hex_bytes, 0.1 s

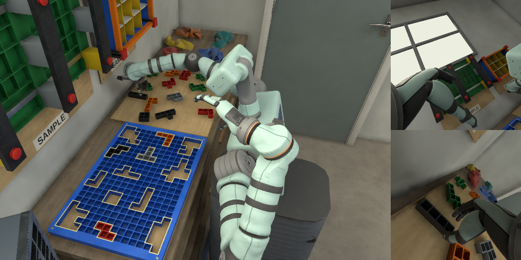R -264 902 1362, 0 100 0, 27 0 96, 36, tips 13 15 104, 18 64 105, 3 64 105. L 47 480 630, -50 58 65, 59 77 -24, 81, tips 13 10 103, 18 -89 104, 3 -90 105. Base. Camera 954, 1 65 76, 100 -2 0

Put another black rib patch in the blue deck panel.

7FE8028448008008008D8800800800800800800800800800800800800800800800000800800800800800800800800800800800800
